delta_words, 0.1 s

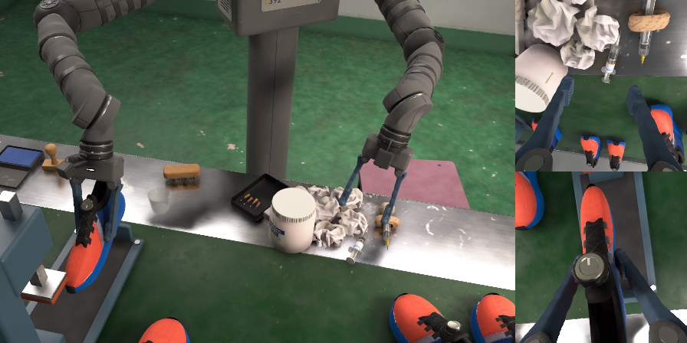R -310 826 741, -6 91 -41, -98 2 19, 42. L 262 841 839, -25 93 -29, 89 10 -45, 84. Camera 956, 2 66 75, 100 -3 0

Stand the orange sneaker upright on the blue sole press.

R left 32 down 20 near 10 tipaway 2 cw 1 tipleft 1 close 8 L right 7 down 19 near 2 tipnear 3 cw 2 tipright 5 close 40
